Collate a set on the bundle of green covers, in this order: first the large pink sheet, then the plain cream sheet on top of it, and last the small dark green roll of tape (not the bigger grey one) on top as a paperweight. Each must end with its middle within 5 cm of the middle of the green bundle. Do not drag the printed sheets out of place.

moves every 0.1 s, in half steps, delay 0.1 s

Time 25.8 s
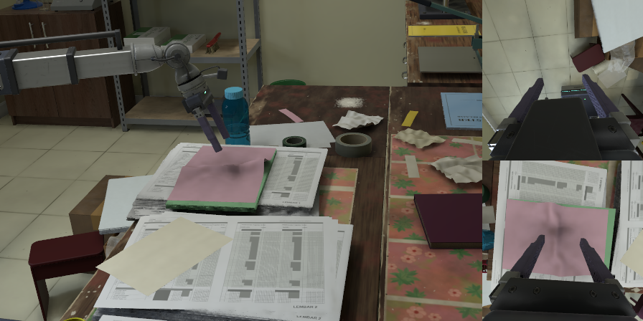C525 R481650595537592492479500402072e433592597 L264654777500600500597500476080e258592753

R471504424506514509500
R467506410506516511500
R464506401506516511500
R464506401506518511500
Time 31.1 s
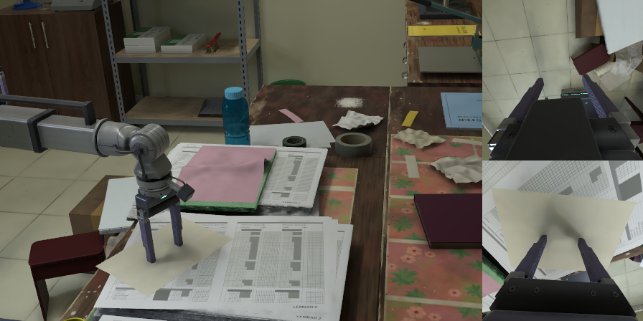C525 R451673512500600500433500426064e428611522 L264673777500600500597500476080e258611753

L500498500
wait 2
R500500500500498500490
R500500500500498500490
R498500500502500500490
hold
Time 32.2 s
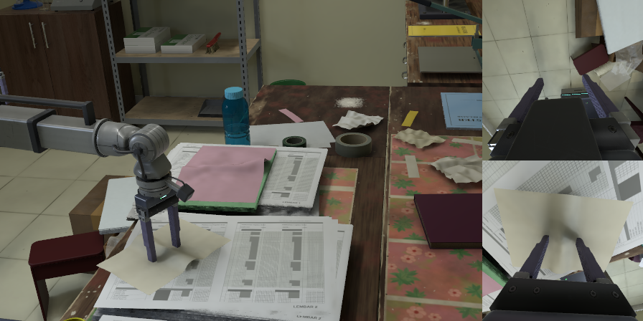C525 R451673512500600500434500425055e428611522 L264673777500600500597500476080e258611753

R500500500500500500490
R500500500500500500490
R500500500500500500490
R500500500500500500490
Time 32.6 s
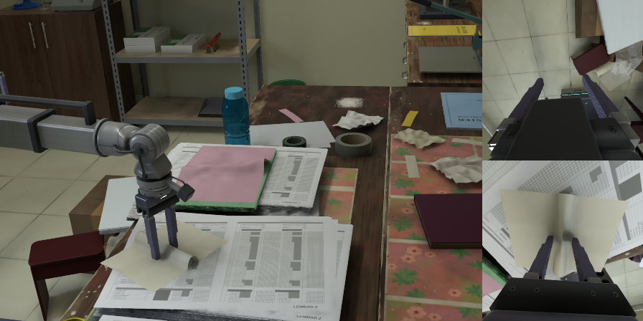C525 R451673512500600500434500425035e428611522 L264673777500600500597500476080e258611753

R500500500500502500490
R500500500500502500490
hold
hold
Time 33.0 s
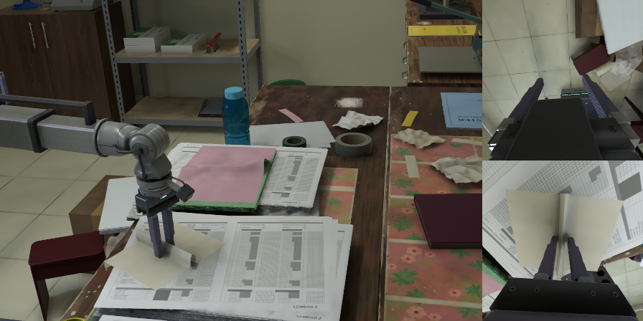C525 R451673512500600500433500426021e428611522 L264673777500600500597500476080e258611753

R500498500492500489494
R500496500482500479500
R500492502480500477497
R500492502483500483492
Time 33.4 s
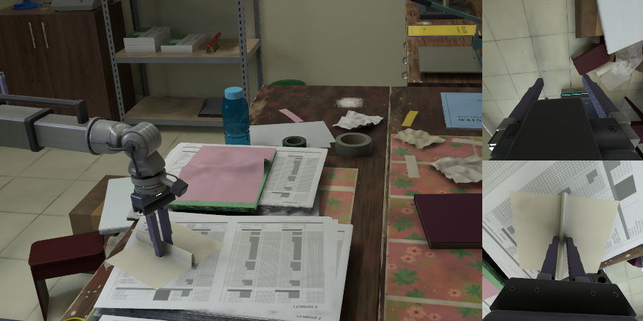C525 R451673512509599492433500426014e423611525 L264673777500600500597500476080e258611753

R500492502490498489500
R500494500497498494495
hold
R500498500500502500500
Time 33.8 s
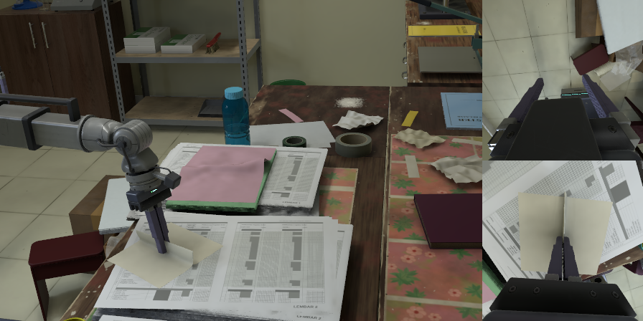C525 R451672512516598487434501425001e418611530 L264673777500600500597500476080e258611753

hold
hold
hold
R498494500 L498496500
R498484500e500488500 L498486500e500488500
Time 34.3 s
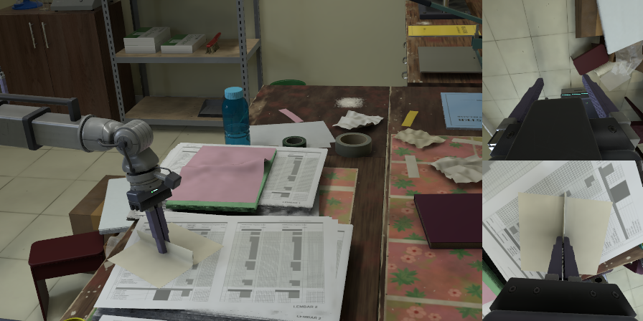C525 R451672512515598487433500426001e418611530 L264673777500600500597500476080e258611753

R498470500e500474500 L498472500e500474500
R498456500e500462500 L498458500e500462500
R498446500e498454502 L500448500e500454500
R498436500e495452505 L500438500e500452500
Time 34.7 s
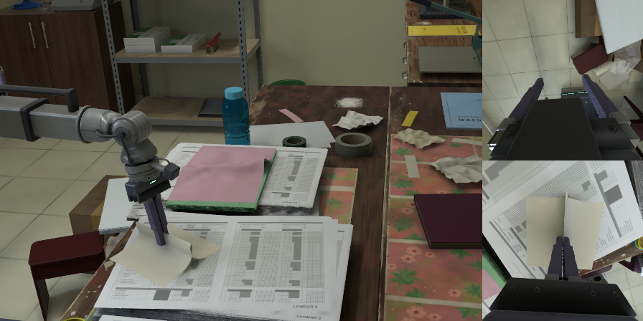C525 R451666512515598487433500426001e418606530 L264667777500600500597500476080e258606753

R498436500e497454505 L500438500e500454500
R498440500e500454502 L498440502e500454500
R500440500e502454500 L498440502e500454500
R500438500e500454500 L498440500e500454500
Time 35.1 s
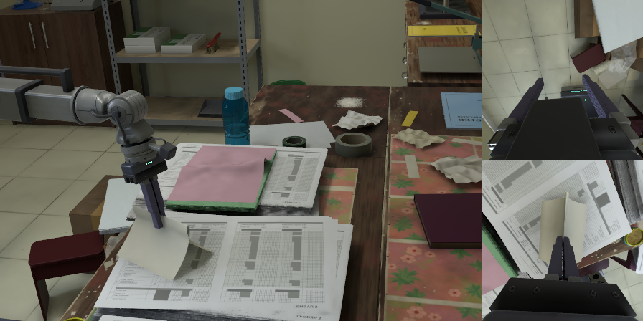C525 R451656512516598486433500426001e418596530 L264657777500600500597500476080e258596753

R498438500e500454500 L498440500e500454500
R498440500e500454500 L498440500e500454500
R498440500e500454500 L498440500e500454500
R498440500e500454500 L498440500e500454500
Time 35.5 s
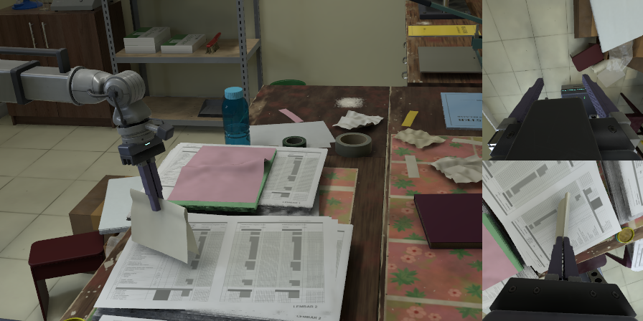C525 R451646512516598486433500426001e418586530 L264647777500600500597500476080e258586753

R498446500e502454500 L498446500e500454500
R500458500e506460497 L498458500e500460500
R500476500e504478497 L500476500e500478500
hold
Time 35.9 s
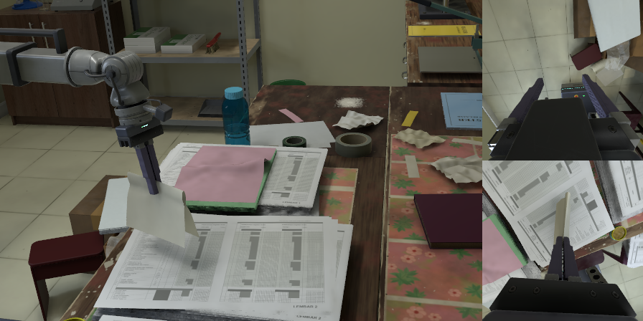C525 R451637512515598487433500426001e418576530 L264638777500600500597500476080e258576753

hold
R498498502
hold
hold
hold
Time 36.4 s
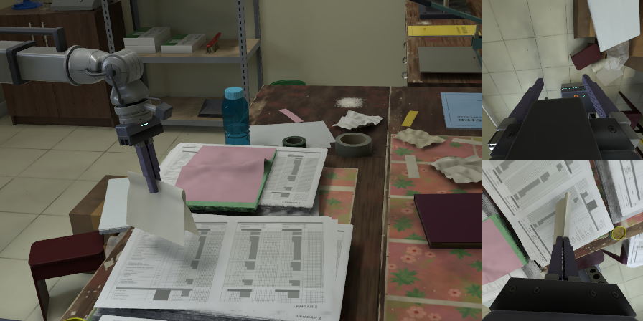C525 R451637512515598487433500426001e418575530 L264638777500600500597500476080e258575753

hold
R506498525500494500500
R517498552500488500500
R525498579500484500500
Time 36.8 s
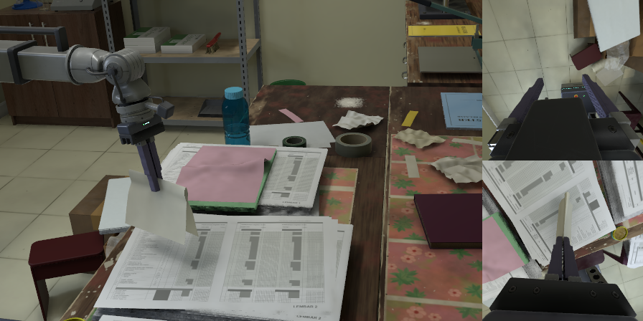C525 R452637515515598487435500424001e419575531 L264638777500600500597500476080e258575753

R530498594500480500500 L498500502
R533498604500478500500
R533496606500478500500
R533496606502480500500
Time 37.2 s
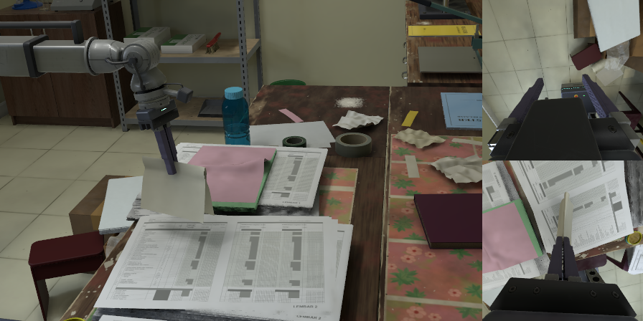C525 R459637535517598489446500416001e423575546 L264638777500600500597500476080e258575753

R533496604502478500500
R533496602502478500500
R533496604500478500500
R531496604500478500500
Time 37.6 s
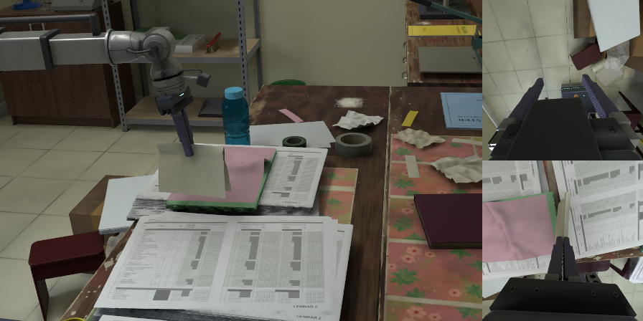C525 R466637556518598492460500408001e429575562 L264638777500600500597500476080e258575753

R531496604500478500500
R533496604502478500500
R533496602502480500500
R533496604502480500500
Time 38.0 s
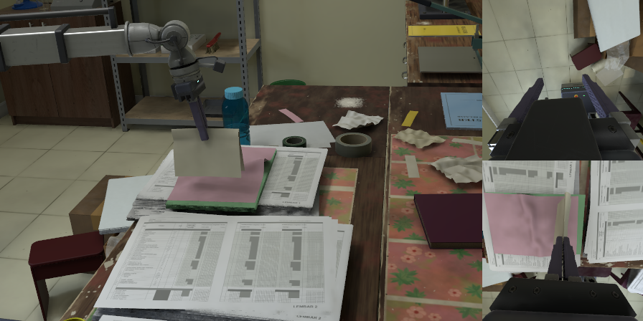C525 R474637578519598495475500403001e435575579 L264638777500600500597500476080e258575753

R531496600500480500500
R525496581500482500500
R518496558502486500500
R507496531
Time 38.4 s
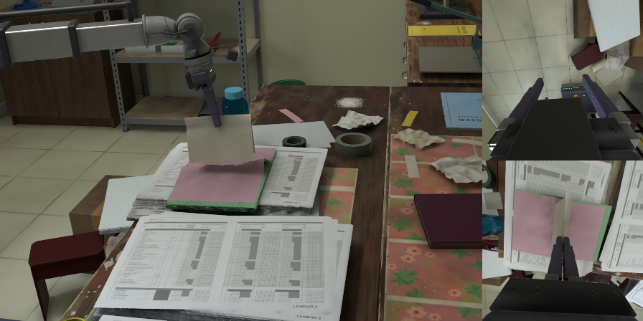C525 R480637597520598497488500401001e442575594 L264638778500600500597500476080e258575753

hold
R498496500
hold
hold
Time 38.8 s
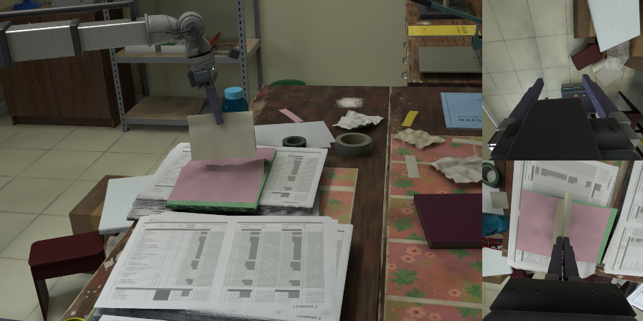C525 R481637599520598498489501401001e443575597 L264638777500600500597500476080e258575753

hold
hold
hold
R498502500 L498504500
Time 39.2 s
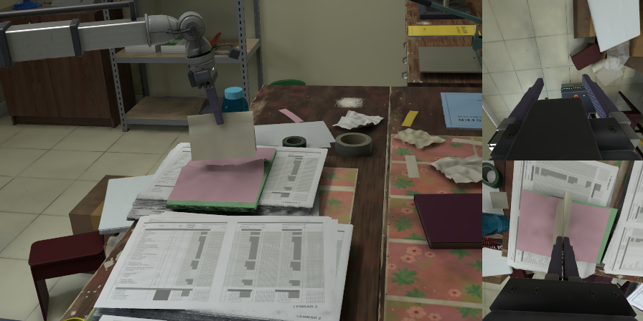C525 R481637599520598498489501401001e443575597 L264638777500600500597500476080e258575753

R498514500e498518502 L498516500e500518500
R498530500e498534502 L498532500e500534500
R498544500e502542502 L498546500e500542500
R500556500e504546501 L498556498e500546500
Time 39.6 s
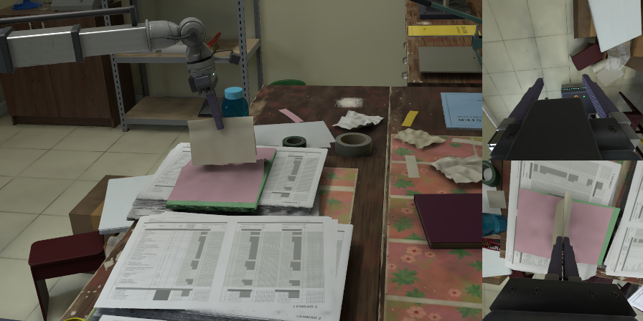C525 R480641599520598498489500401001e443579597 L264643778500600500597500476080e258579753

R500556500e504546501 L498558498e500546500
R498556498e502546502 L498558500e500546500
R498554498e498546500 L498558500e500546500
R498554500499500496500e498546502 L500558500e500546500
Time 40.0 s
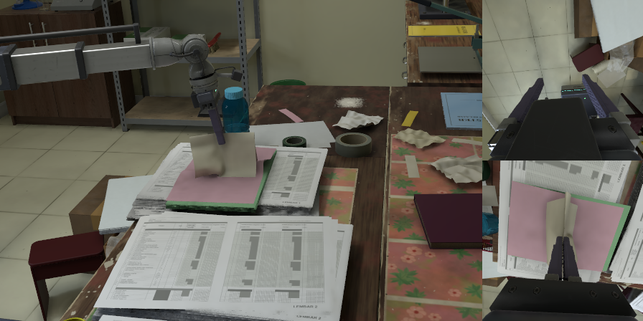C525 R480652599519598498489500401001e444589597 L264653777500600500597500476080e258589753

R498554500e500546502 L500556500e500546500
R498550500e500546502 L500554500e500546500
R500542500e496546501 L498544500e500546500
R500526500e498530500 L498528500e500530500
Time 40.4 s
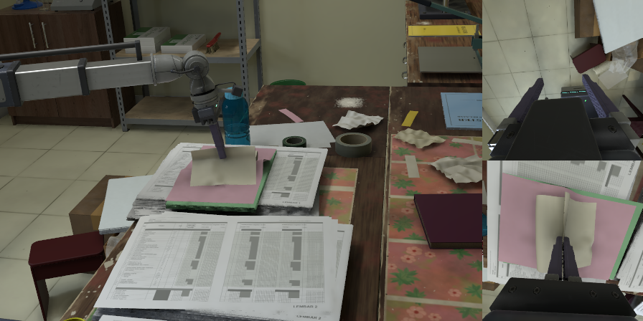C525 R481662599520598498489500401001e443599597 L264663777500600500597500476080e258599753

hold
hold
hold
hold
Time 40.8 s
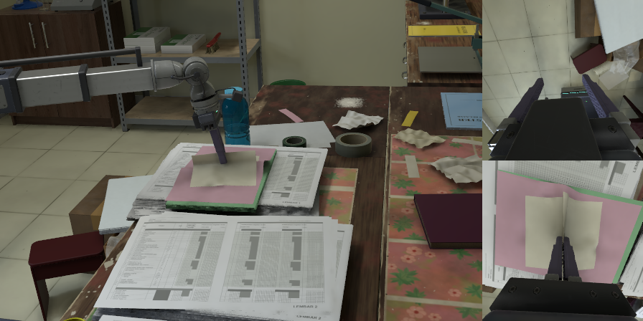C525 R481664599520598498489500401001e443602597 L264665778500600500597500476080e258602753

R498498500500500500540
R498498500500500500540
R498498500500500500540
R498498498500500500540
R498498498500500500539
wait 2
